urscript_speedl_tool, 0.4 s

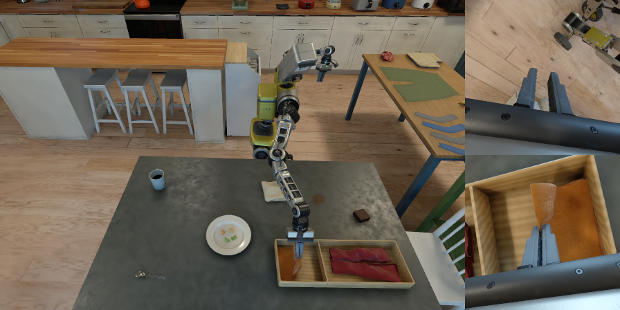R 282 1142 583, -1 84 -55, -100 0 1, 3. L 624 947 1815, -13 98 -15, -87 -19 -45, 18. Base. Camera 1210, -1 68 73, 100 1 0

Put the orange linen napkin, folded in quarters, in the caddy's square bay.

speedl(in_tool([-0.015, -0.046, 0.022, 0.00, 0.00, 0.00]), a=5) # right
rq_move(250) # right
speedl(in_tool([0.000, 0.000, 0.000, 0.00, 0.00, 0.00]), a=5) # left
rq_move(214) # left
set_base([0.000, 0.000, 0.000])
